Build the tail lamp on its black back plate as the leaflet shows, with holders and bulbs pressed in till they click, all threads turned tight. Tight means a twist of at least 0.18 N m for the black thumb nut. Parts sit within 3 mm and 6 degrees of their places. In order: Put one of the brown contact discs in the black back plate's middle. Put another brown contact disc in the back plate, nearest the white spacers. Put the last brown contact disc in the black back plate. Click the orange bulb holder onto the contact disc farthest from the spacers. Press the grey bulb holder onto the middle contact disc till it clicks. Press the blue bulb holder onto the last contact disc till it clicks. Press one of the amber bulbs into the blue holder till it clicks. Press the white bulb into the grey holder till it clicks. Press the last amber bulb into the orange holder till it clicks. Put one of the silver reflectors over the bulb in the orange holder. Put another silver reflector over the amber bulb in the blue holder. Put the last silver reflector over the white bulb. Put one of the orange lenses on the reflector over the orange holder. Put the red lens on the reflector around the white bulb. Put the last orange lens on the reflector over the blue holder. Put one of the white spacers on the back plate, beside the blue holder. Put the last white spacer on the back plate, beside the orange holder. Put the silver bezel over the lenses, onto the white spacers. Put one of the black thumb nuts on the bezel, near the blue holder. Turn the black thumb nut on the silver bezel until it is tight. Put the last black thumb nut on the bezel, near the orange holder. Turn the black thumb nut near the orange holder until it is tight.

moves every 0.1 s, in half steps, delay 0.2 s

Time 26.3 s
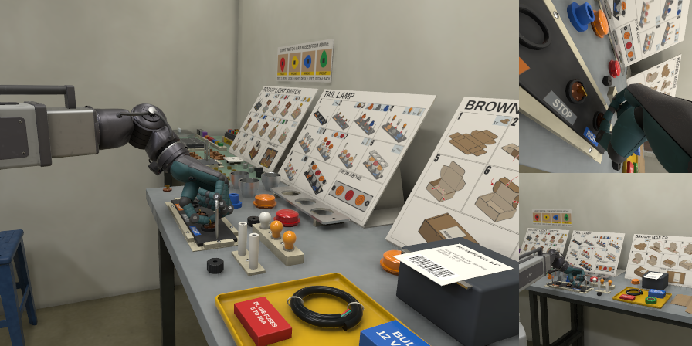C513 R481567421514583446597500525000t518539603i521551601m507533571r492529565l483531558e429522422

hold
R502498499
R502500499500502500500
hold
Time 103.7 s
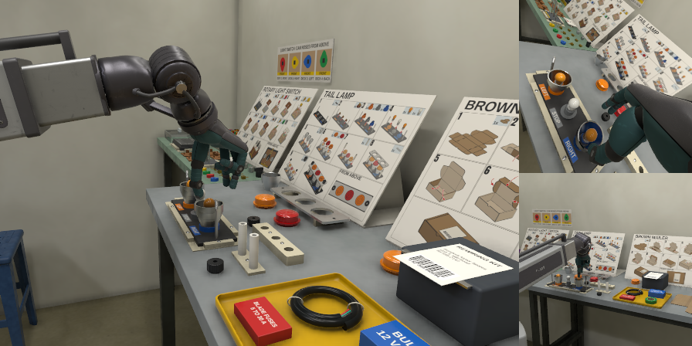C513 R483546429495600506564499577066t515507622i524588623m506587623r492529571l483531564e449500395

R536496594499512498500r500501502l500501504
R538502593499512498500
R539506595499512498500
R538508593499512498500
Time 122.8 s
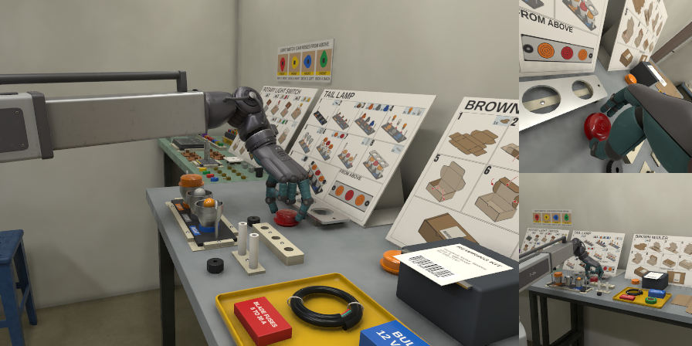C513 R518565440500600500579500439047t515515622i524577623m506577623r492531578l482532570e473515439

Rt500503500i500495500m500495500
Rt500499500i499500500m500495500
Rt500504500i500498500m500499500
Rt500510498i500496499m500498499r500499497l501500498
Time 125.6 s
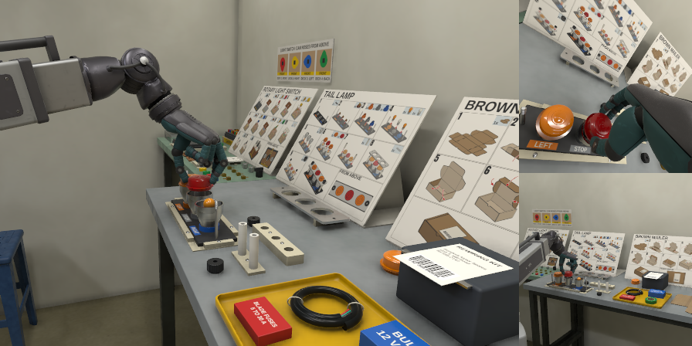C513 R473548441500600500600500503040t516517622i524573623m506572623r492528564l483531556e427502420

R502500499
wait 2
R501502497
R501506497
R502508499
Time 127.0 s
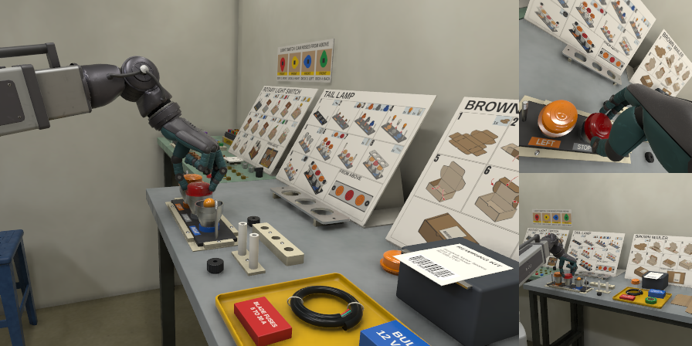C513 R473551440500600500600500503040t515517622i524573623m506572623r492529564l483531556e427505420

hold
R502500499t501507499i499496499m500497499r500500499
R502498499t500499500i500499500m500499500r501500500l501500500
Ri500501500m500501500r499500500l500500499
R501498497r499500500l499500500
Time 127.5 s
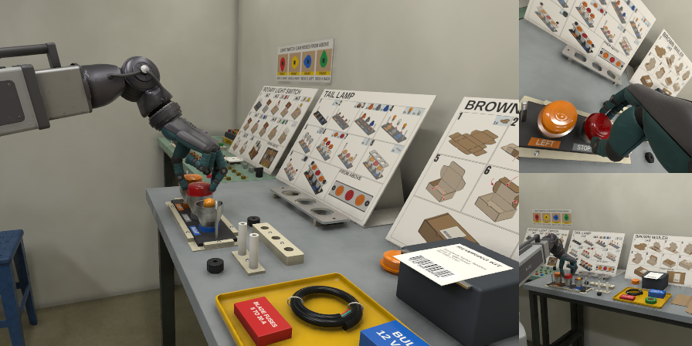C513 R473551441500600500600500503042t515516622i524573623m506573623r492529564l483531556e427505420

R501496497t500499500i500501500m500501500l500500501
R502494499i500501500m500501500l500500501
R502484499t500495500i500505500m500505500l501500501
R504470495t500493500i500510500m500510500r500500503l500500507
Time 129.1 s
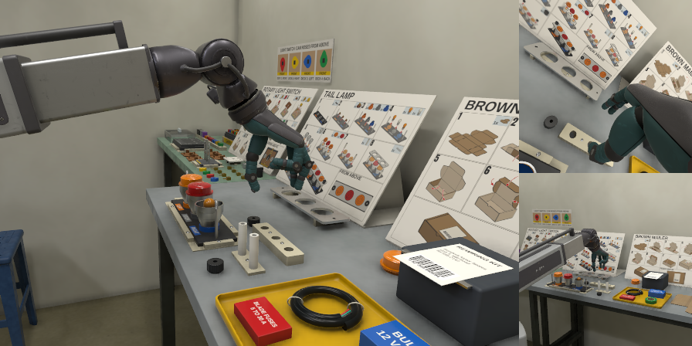C513 R515546416499600500593501538063t515508622i524587623m506586623r492531578l482532570e468499394

R587520447501480497500
R587524447500480500500
R586524450500480500500
R585524451499480498500
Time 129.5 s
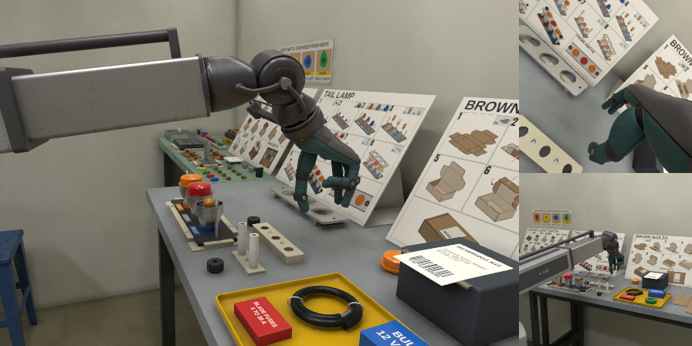C513 R534551405500600500586501552063t515508622i524587623m506586623r492531578l482532570e489503382

R583526452499480498500
R578526454502482499500
R556522466502488499500
R534518480500494500500
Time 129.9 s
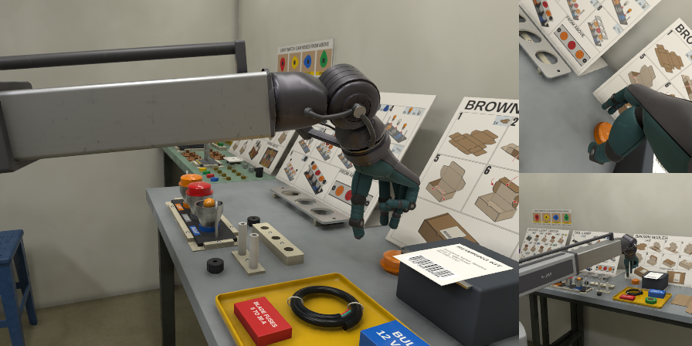C513 R553556395500600500576500564063t515508622i524587623m506586623r492531578l482532570e509507371

R515508490499498498500
hold
hold
R500500500
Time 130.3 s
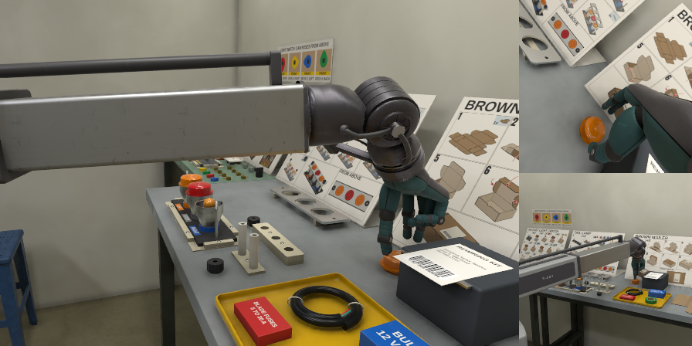C513 R557559393500600500574500567063t515508622i524587623m506586623r492531578l482532570e514509368

hold
hold
hold
R500500500
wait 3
R502508499t500504500i500497500m500497500
R502516499t500505500i500496500m500495500
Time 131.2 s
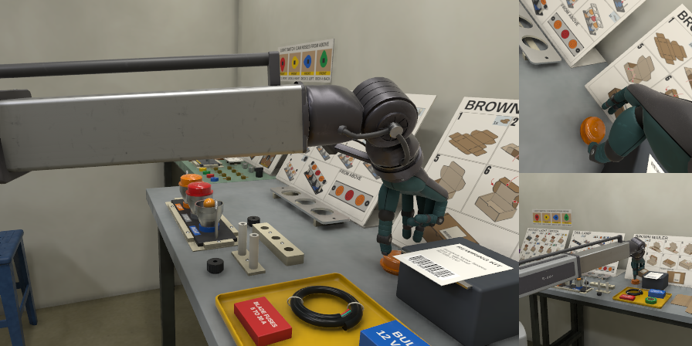C513 R557559393500600500575500567063t515508622i524587623m506586623r492531578l482532570e514510369

R502522499i500496500m500495500
R502524499t500503500i500496500m500495500
R502520499i500496500m500495500
R502512499t500502500i500496500m500495500
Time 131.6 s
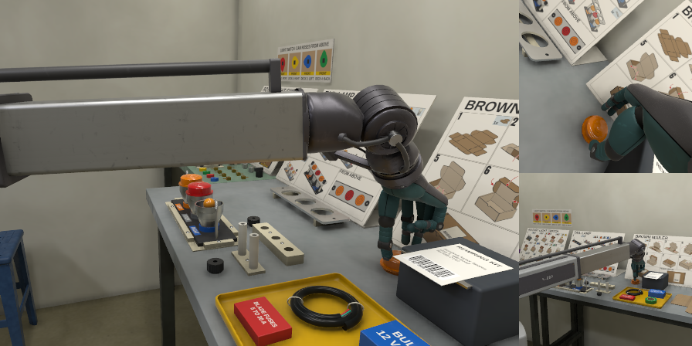C513 R558563393500600500575500567054t515513622i524582623m506581623r492531578l482532570e514514369

Rt500502500i500496500m500495500
Rt500503500i500496500m500495500
Rt500503500i500495500m500495500
Rt500499500i500494500m500498500
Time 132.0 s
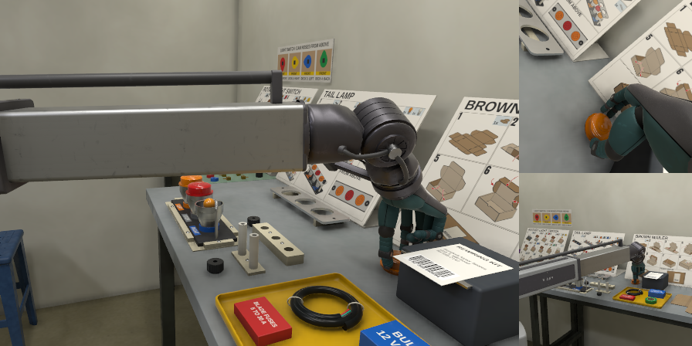C513 R558565393500600500575500567045t515516622i524577623m506575623r492531578l482532570e514515369

Ri500494500m501500500
Ri500493500
Rt500506499i500498499m500497499
Rt501513498i499497499m500494498r500499497l501500498
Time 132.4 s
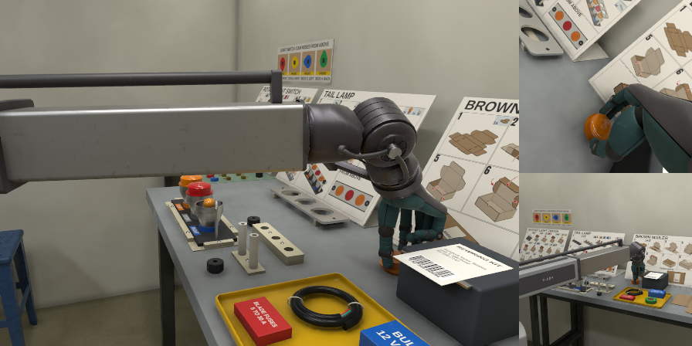C513 R558565393500600500575500567043t515514622i524571623m506574623r492531578l482532570e514515369

Rt501516497i499496499m499493498r500499496l501499496
Ri499494499r500499496l502499496
Rt501515497i499492499m500493498r500499496l502499496
Rt501510499i499494500m500495499r500499496l502500496
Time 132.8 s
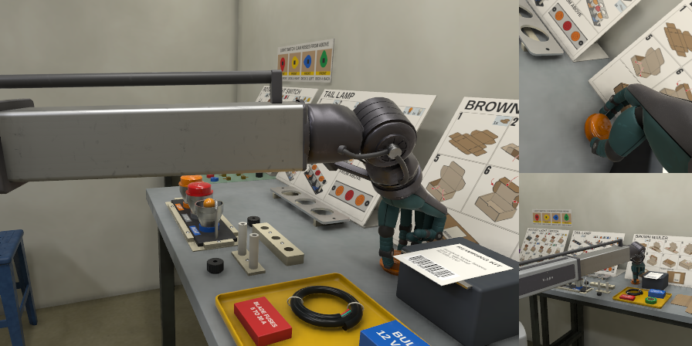C513 R558565393500600500575500567040t515517622i524572623m506572623r492530575l483531567e514515369

R499498498r500499496l501499496
R499488498i499495499r500499496l501499496
R494474497r500499496l500500497
R470462495r500499496
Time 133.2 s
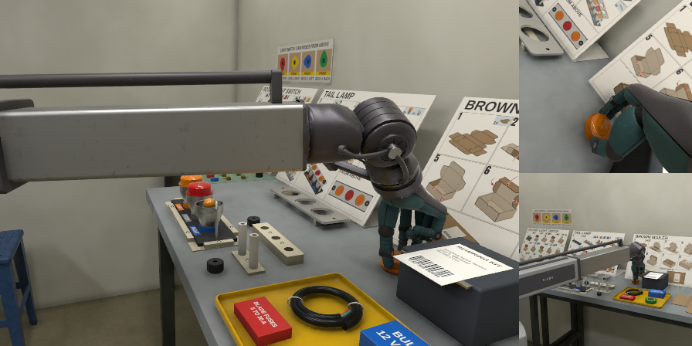C513 R558565393500600500575500567040t515516622i524572624m506572623r492529571l484530562e514514369

R445454495501498502500t500510498r500499496l500501499
R426450494r500500496l500501498
R418448491500500500500t500512498i500494500
R414452491t501513497i500493499m500494498r500500497
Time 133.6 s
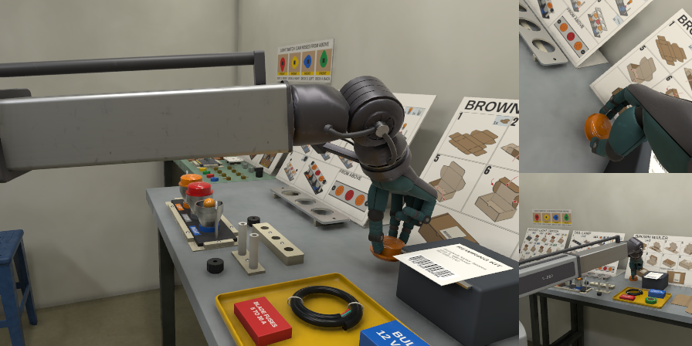C513 R549556392500600500574500567040t515516622i523572623m506572623r492528567l484530559e504506368

R419458493t501515497m500493498r500500497
R440468493
R461480496
R483490498r500501498
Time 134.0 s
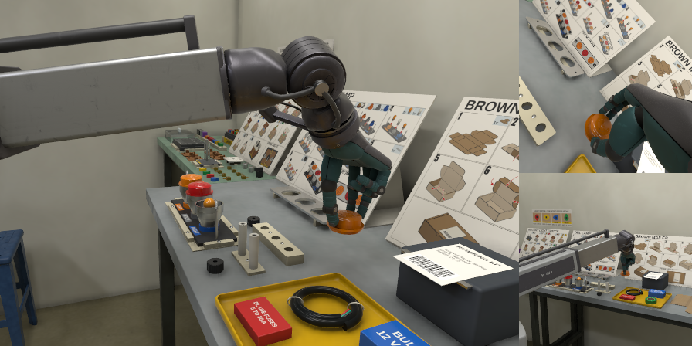C513 R531546391501600500574499567040t515517622i524571623m506572623r492528565l483531557e487498366

Rt501510499i499495500m500495499
hold
Ri499495499
B500501500
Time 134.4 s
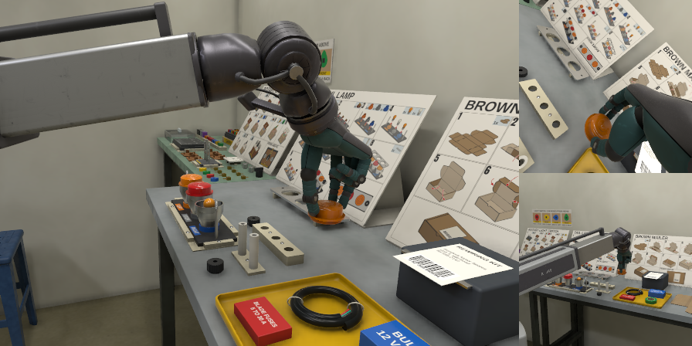C513 R528544390500600500574500567040t515516622i524572623m506572623r493529564l483531557e485497366

B498505500
B496513500
R498500501 B493522500
R499500503 B490531499
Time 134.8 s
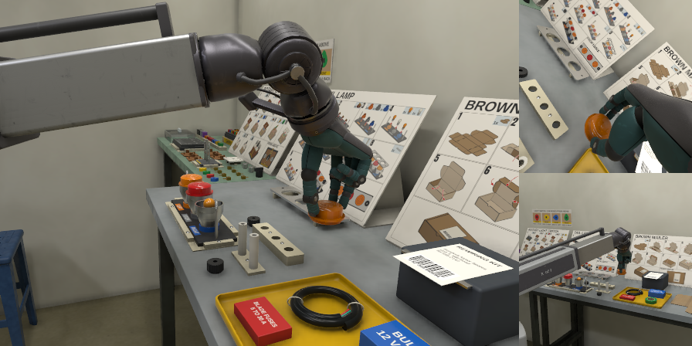C513 R527544391500600500574500567040t515516622i524571623m506572623r493529564l483531557e484497369

B488539499
B487545500
B485550500
B484553499
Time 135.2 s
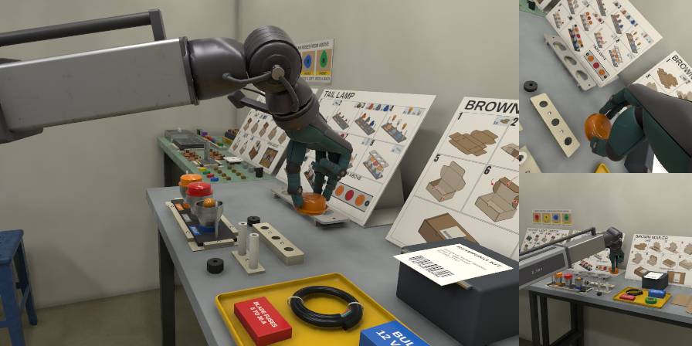C513 R521544406500600500574500567040t515516622i524571623m506572623r493529564l483531557e478497384

B483555499
B483555499
B484553499
B485550500
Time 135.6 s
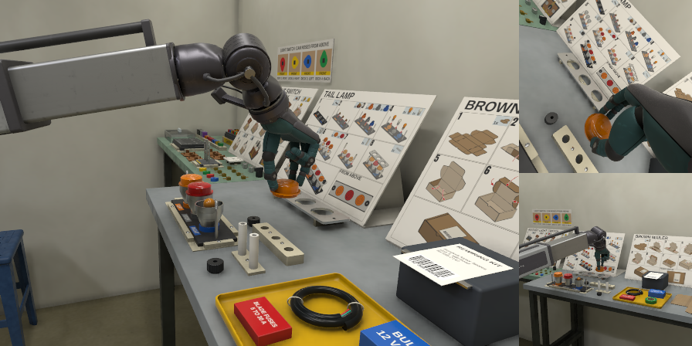C513 R512544428500600500575500567040t515516622i524571623m506572623r493529564l483531557e468497407

B486545500
B488539499
B490531499
B493522500
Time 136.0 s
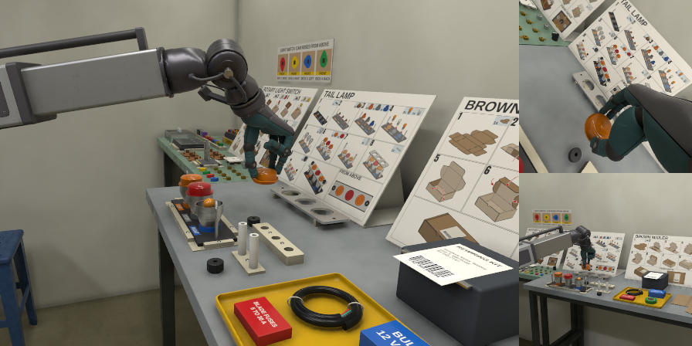C513 R504544449500600500575500567040t515516622i524571623m506572623r493529564l483531557e461497426

B496513500
hold
hold
hold
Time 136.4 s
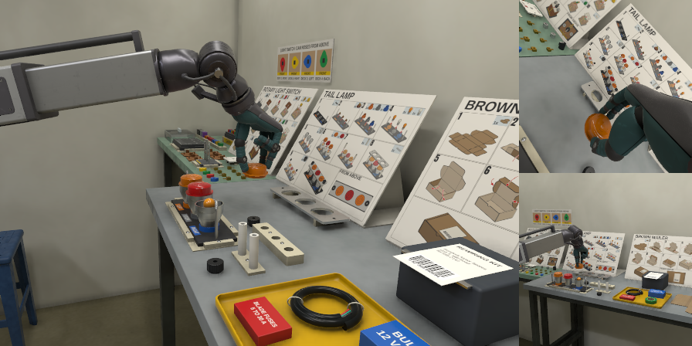C513 R501544456500600500575500566040t515516622i524571623m506572623r493529564l483531557e458497432

hold
R491498487500502500500
R480498467500504500500
R466498444500508500500
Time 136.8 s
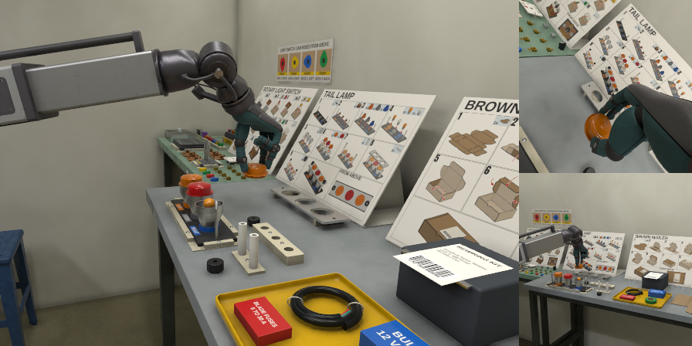C513 R501544456500600500575500566040t515516622i524571623m506572623r493529564l483531557e457497431

R453498423500512500500
R446500411500514500500
R447504408500514500500t501512498i499494499
R449510416499512503500t501513497i498493499m501493498
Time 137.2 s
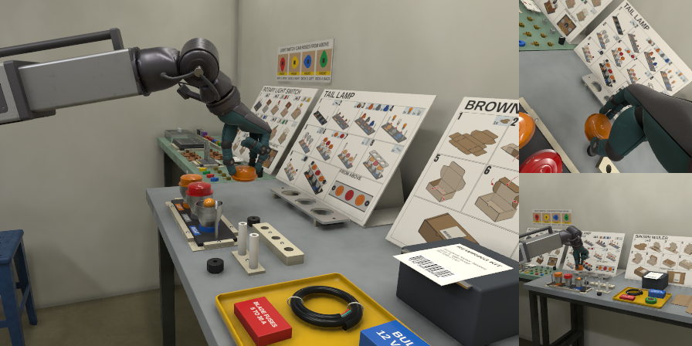C513 R492543442501600500579499561040t515516622i524571623m506572623r493529564l483531557e446497419

R453516428499510503500t501515497
R468522453498506501500m500493498
R486522478i499492499
R498514492t501512498i499493499m500494498
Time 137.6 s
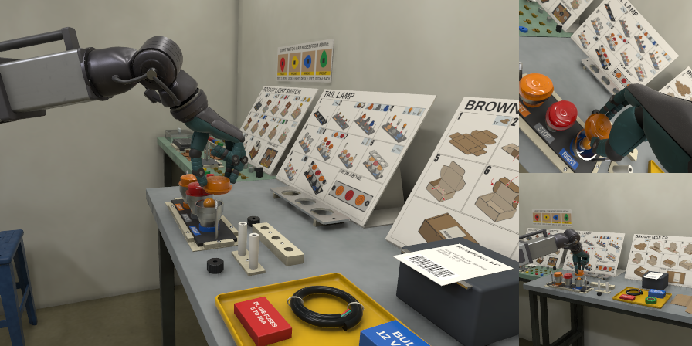C513 R481546425500600500584499554040t515517622i523572623m507572623r493529564l483531557e435501409

Rt501510498i500494499m500495498
hold
R501500502500502500500i499495499m500495499
hold
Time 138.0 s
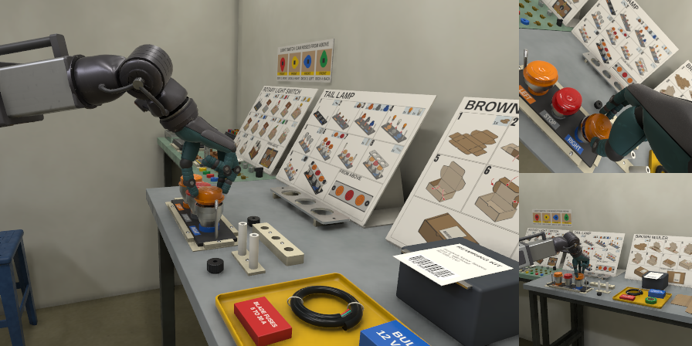C513 R480548424500600500584500554040t515516622i524571623m507572622r493529564l483531557e434502408

hold
R501502502
R500502504
R502502504
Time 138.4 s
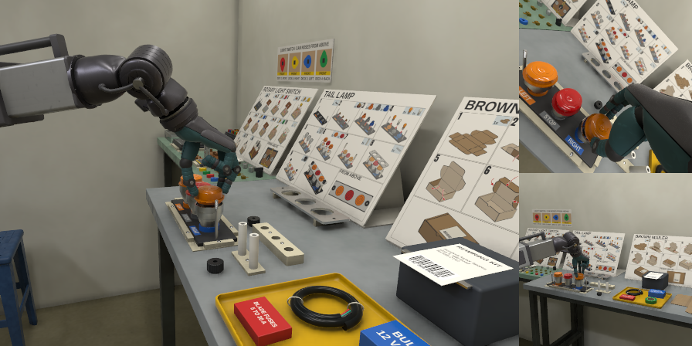C513 R480548424500600500585500553040t515516622i523572623m507572623r493529564l483531557e434502408

R503504501
R502508499
R499510498
R499510498
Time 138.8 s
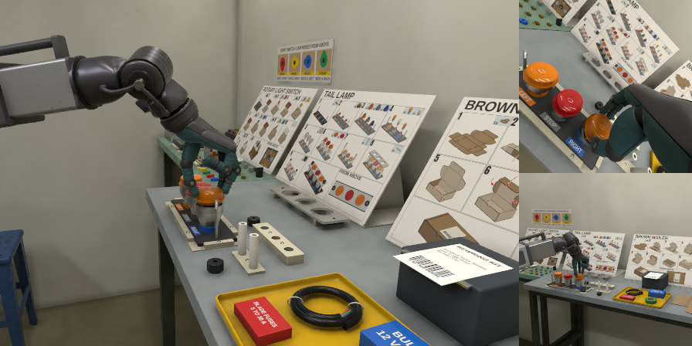C513 R481549425500600500585500553040t515516622i523572623m507572623r493529564l483531557e434503409

R502508499
R502506499
R502504499
hold
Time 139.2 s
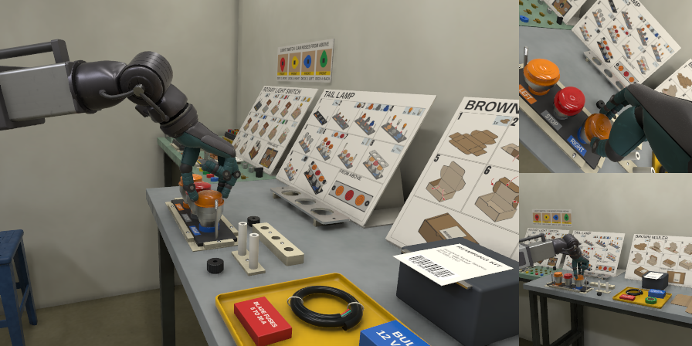C513 R480551425500600500585500553040t515516622i523572623m507572623r493529564l483531557e434504409

hold
Rt500505500i500497500m500497500r500500499
R502500499t499500500i500501500m500501500r500501500
R502498499t500499500r499500500
Rr500500499
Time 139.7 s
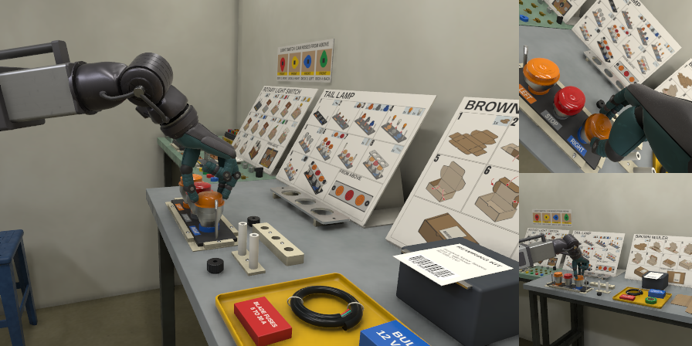C513 R480551425500600500585500553042t515515622i524572623m507573623r493529564l483531557e434504409

R500498500t500499500i500501500m500501500r500500499
R500494500i500501500
R502482499t500495500i500505500m500505500r500500501l500500501
R503472496t500493500i500510500m500510500r499499505l500500502
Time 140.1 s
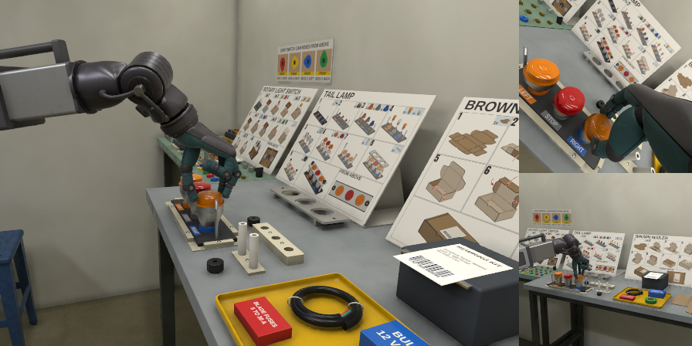C513 R480550425500600500585500553045t515514622i523574623m507574623r493529564l483531557e434504409

R509470482500506500500i500511500m500511500r499501509l499500509
R517474464500514500500l500499508
R531488438501524502500t500501500r499502507l500501509
R541504419500532500500t500501500r500502504
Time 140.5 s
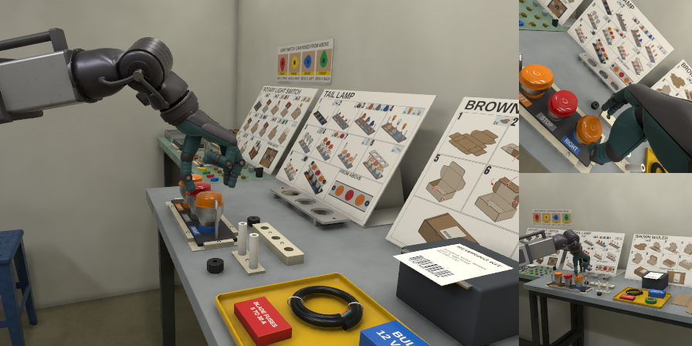C513 R482544421500600500588500548063t515507622i524585623m507585623r492529573l482531564e435499407

R546514412500536500500i500501500r500501503l500502504
R547518414500536500500
R548522416500536500500l500501502
R545522422499534498500l500500502
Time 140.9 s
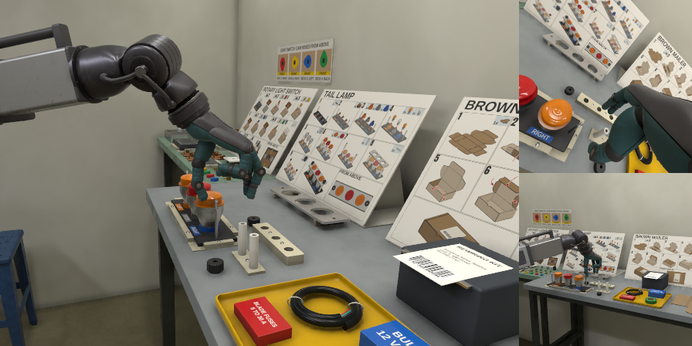C513 R492547403499600500597501524063t515508622i524586623m507586623r492531578l482532569e442500396

R535518443499526498500
R523514463497516499500
R510508481497508499500
R503502494
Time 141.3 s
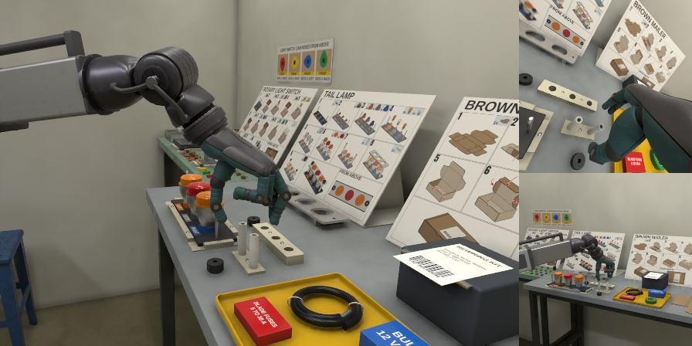C513 R500550390500600500600500505063t515508622i524587623m507586623r492531578l482532570e448503390

hold
R501500502
hold
hold
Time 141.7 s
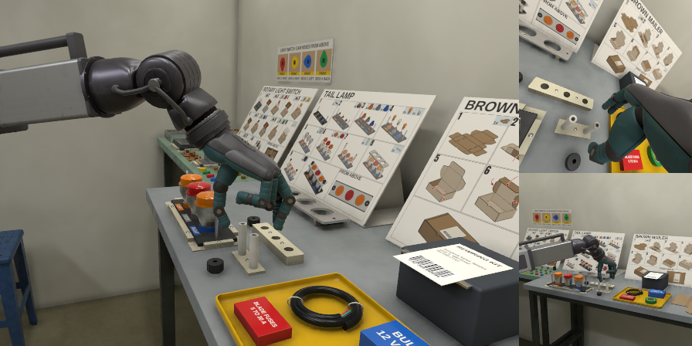C513 R500551389500600500600500504063t515508622i524587623m507586623r492531578l482532570e448503389

hold
R503500501
hold
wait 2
R502502499t500504500i500496500m500496500
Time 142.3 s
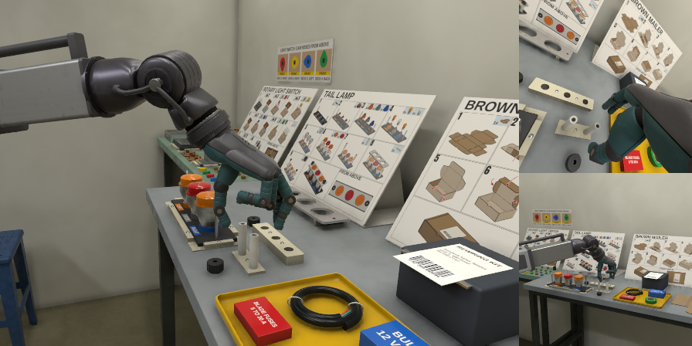C513 R500551389500600500600500504063t515508622i524587623m507586623r492531578l482532570e448503390

R502504499t500507500i500492500m500493500
R502504499t500510500i500490500m500490500
Rt500509500i500489500m500489500
Rt500507500i500495500m500495500
Rt500505500i500496500m500496500
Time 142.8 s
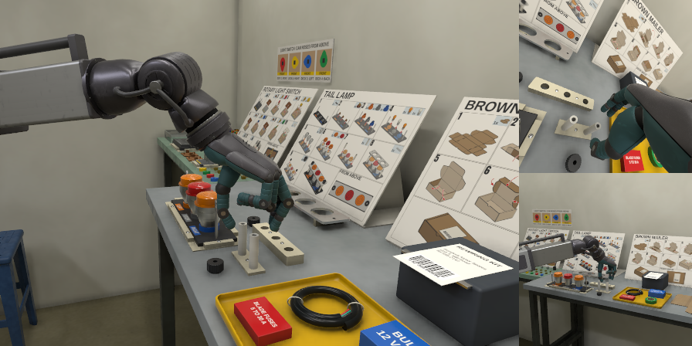C513 R500551389500600500600500504043t515518622i524576623m507576623r492531578l482532570e448504390

Rt500494500i500499500
Rt501504498i500493499m500492498r500500498l500500499
R502504499t500501500i500499500m500498500r499500500l500500501
R502512499t500504500i500496500m500496500
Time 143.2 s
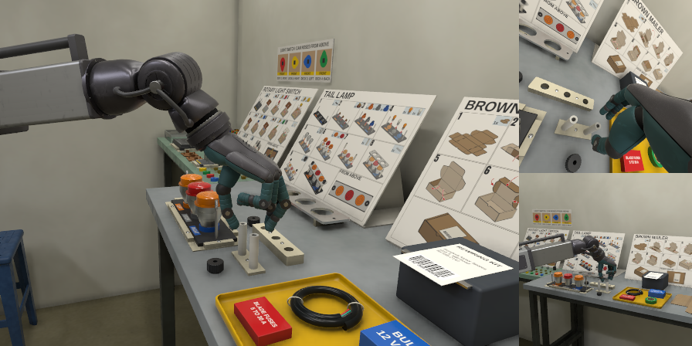C513 R500551389500600500600500504037t515519622i524571623m507571623r492531578l482532570e448504390

R500520500t500503501m500497501
R500524500t500505500i500496500m500495500
R502520499t500505500i500496500m500495500r500500499
R502512499t500505500i500496500m500495500
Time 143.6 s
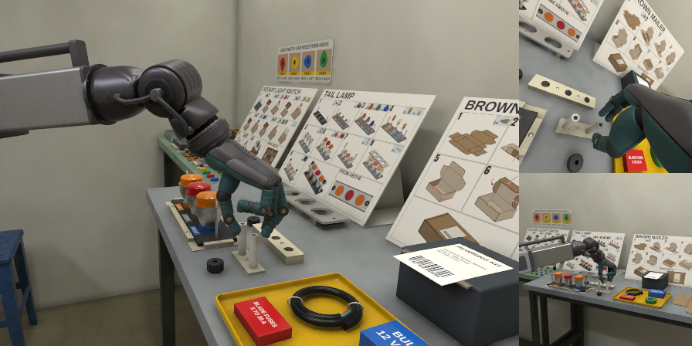C513 R500555389500600500600500504027t515524622i524567623m507566623r491531579l481532571e448507390

R500506500t500505500i500496500m500495500
R500502500t500505500i500496500m500495500
Rt500505500i500496499m500495500
Rt500505500i500496499m500495500
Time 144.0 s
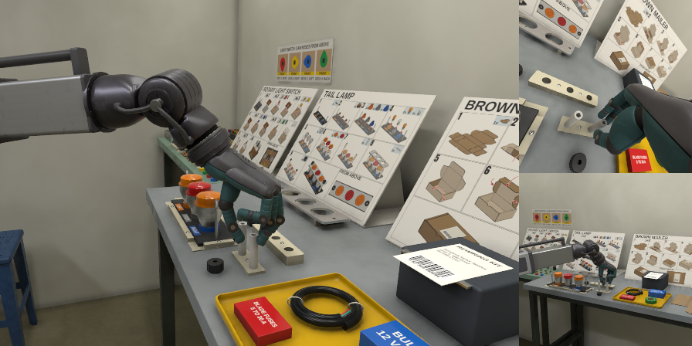C513 R500557389500600500600500504015t515530622i524562623m507559623r491531578l481532571e448509390

Rt499505500m500495500
Rt499505500i500500501m500495500
Rt500500499m500500499
R502502499t500499499
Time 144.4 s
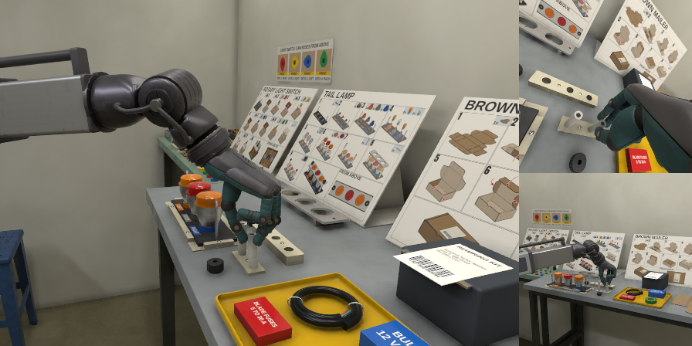C513 R500557389500600500600500504007t515534623i524559622m507555624r491531578l481532571e448508389

R502504499i500497499
Ri500496499
hold
R500500500t500504499i500505501l501501500
